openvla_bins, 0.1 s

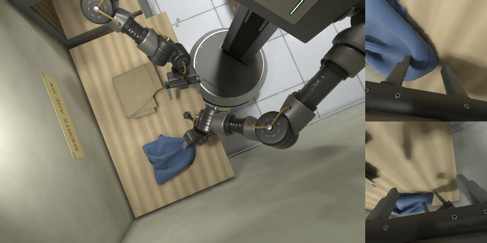R 8 -120 1142, 11 55 83, 98 -21 1, 110. L 39 99 1188, -26 49 83, 84 -31 45, 60. Base. Camera 1226, 0 -7 -100

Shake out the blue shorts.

128 128 128 128 128 128 255 128 128 128 128 128 128 119 128 128 128
